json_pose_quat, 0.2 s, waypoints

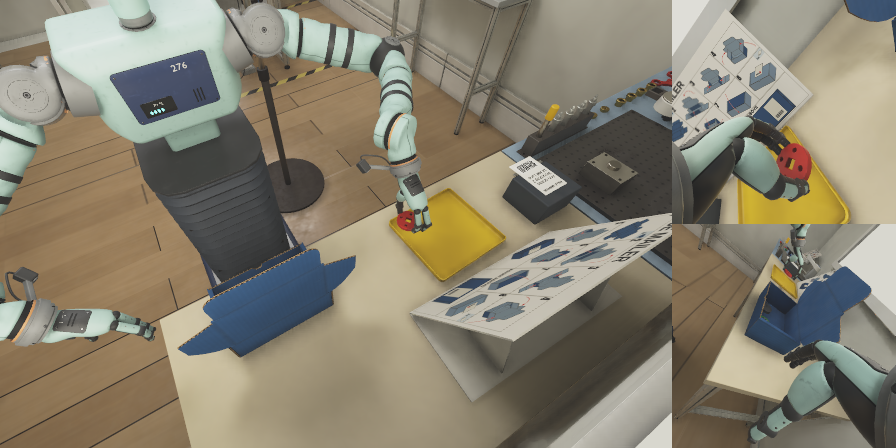R 511 -254 900, 0 0 -100, 41 91 0, 81, tips 12 -11 103, 18 89 104, 3 90 105. L 548 347 867, 0 1 -100, -100 -4 0, 45, tips 13 -9 104, 19 -66 105, 3 -66 105. Base. Camera 859 9 1463, -52 26 -81, 49 87 -4
{"right": {"position": [0.511, -0.254, 0.900], "rotation": [0.001, -0.209, -0.978, 0.000], "gripper": 0.081, "thumb": [0.012, -0.011, 0.103], "index": [0.018, 0.089, 0.104], "middle": [0.003, 0.090, 0.105]}, "left": {"position": [0.548, 0.347, 0.867], "rotation": [0.002, -0.720, 0.694, 0.003], "gripper": 0.045, "thumb": [0.013, -0.009, 0.104], "index": [0.019, -0.066, 0.105], "middle": [0.003, -0.066, 0.105]}, "base": [0.000, 0.000, 0.000]}

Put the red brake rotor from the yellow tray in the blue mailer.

{"right": {"position": [0.510, -0.254, 0.900], "thumb": [0.012, -0.010, 0.104]}, "left": {"position": [0.538, 0.298, 0.885], "rotation": [0.002, -0.644, 0.765, 0.003], "gripper": 0.030, "thumb": [0.014, -0.030, 0.101], "index": [0.018, -0.052, 0.102], "middle": [0.003, -0.058, 0.103]}}
